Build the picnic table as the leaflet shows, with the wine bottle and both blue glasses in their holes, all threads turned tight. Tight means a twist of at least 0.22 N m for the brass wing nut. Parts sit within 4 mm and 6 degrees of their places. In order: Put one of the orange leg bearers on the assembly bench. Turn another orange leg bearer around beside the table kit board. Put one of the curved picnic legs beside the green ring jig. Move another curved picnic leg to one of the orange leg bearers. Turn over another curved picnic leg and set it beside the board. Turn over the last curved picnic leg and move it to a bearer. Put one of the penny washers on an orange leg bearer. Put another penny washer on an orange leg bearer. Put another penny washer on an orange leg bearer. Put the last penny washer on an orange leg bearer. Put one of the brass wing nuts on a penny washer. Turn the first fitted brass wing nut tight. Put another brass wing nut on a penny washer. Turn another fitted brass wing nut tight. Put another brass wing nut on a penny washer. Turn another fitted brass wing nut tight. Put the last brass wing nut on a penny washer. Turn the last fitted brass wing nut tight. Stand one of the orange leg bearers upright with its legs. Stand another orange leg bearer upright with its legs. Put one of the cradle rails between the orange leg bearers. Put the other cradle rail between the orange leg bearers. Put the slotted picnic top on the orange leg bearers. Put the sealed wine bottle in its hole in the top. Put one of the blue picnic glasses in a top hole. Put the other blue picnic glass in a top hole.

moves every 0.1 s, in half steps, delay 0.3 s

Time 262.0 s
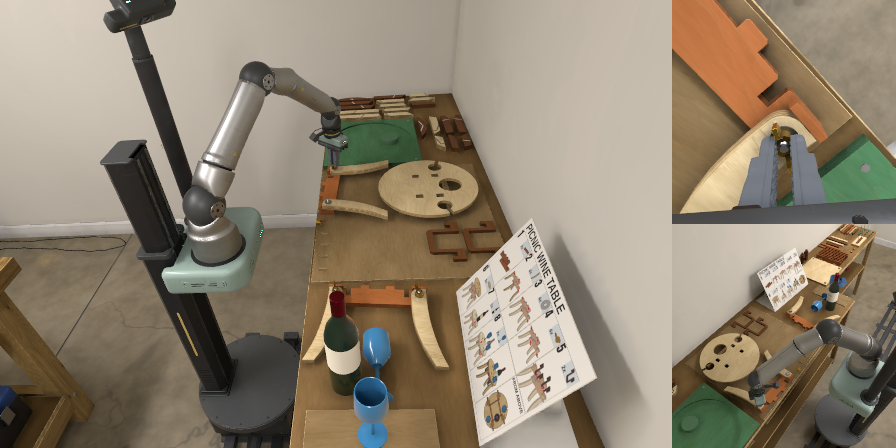C538 R481716618499600501424498565009e435607560

R500530500499566502500e484518525
R500530500499566502500
R498530499499562502500
R498530499499538502500
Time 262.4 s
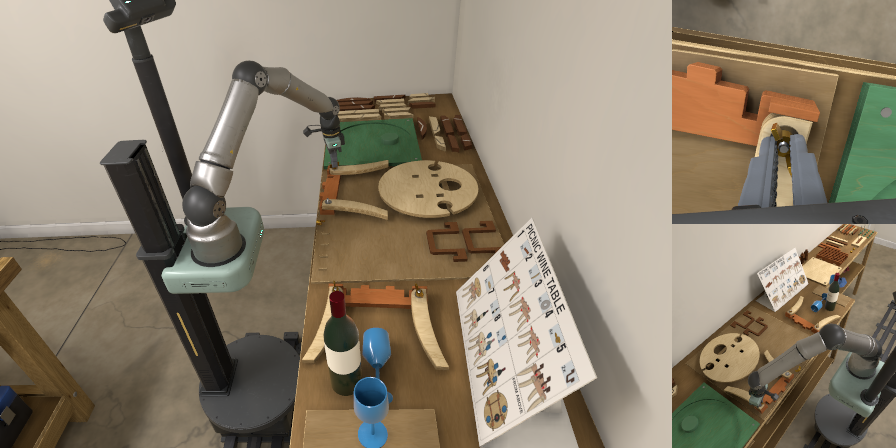C538 R481716618501600501485499599010e430608563

hold
R498530499499504502500
R497530501499502502496
R497530501499502502510
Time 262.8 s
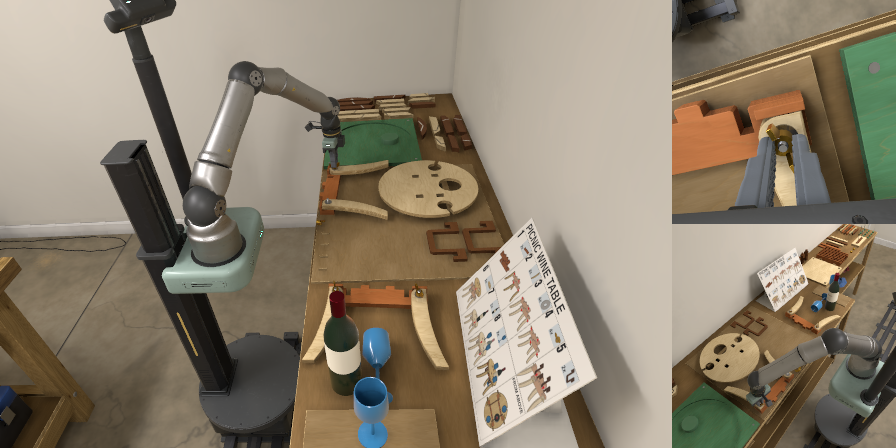C538 R481716618501600501526499597013e426609566

R498528499499502502503
R498526499
R500522500500500504500
R503518499500498507500
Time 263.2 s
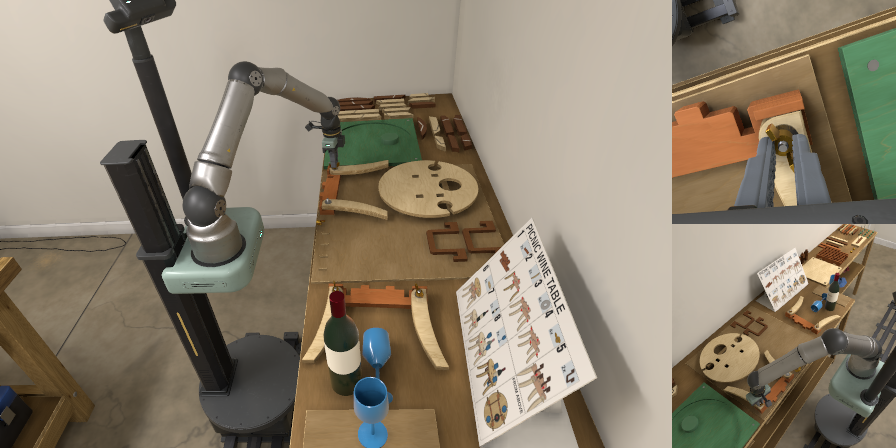C538 R481716619501600501527499596021e426609566

R503510499502498508500
R506504499502498508500
R507498500502498508500
R506496499503498507500
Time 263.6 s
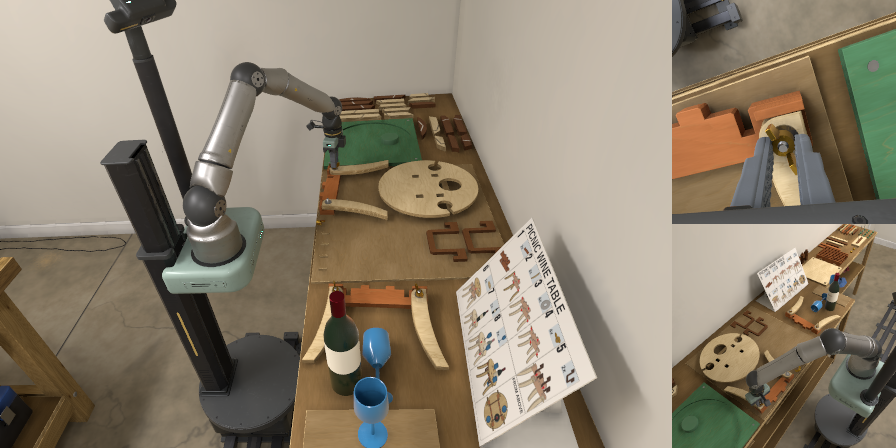C538 R481716618497600500527501596016e427610566

hold
hold
hold
hold
